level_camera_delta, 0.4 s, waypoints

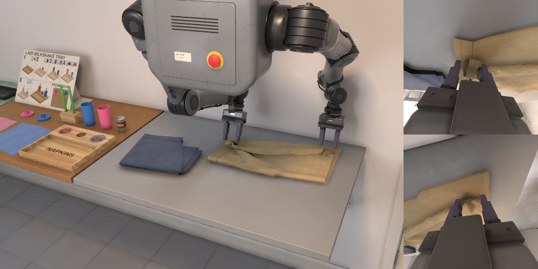R 486 844 1481, -8 99 -14, 89 0 -46, 46. L 91 843 1559, -17 93 -32, 89 0 -46, 47. Base. Camera 887, -2 46 89, 100 4 0

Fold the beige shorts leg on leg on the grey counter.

R512482522515500492505 L514481525516500491505 B500500500
